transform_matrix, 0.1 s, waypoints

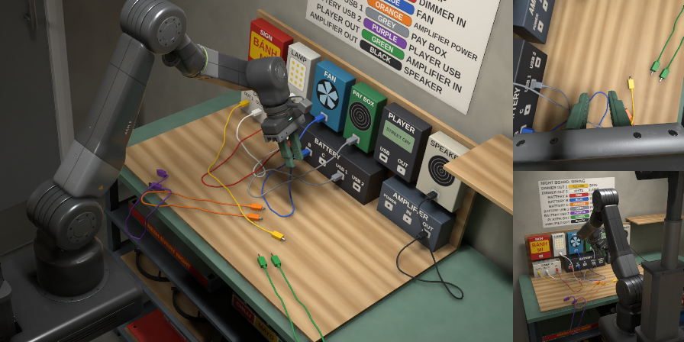R 628 -82 193, 12 -41 -90, -96 -28 -1, 28. Base. Camera -457 -1138 1357, 53 58 -63, 77 -63 7
matrix: 0.250 -0.960 0.124 0.628 -0.868 -0.279 -0.411 -0.082 0.430 -0.005 -0.903 0.193; gripper: 0.028
base: 0.000 0.000 0.000

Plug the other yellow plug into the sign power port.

matrix: 0.187 -0.978 0.089 0.609 -0.883 -0.207 -0.422 -0.103 0.431 0.000 -0.902 0.179
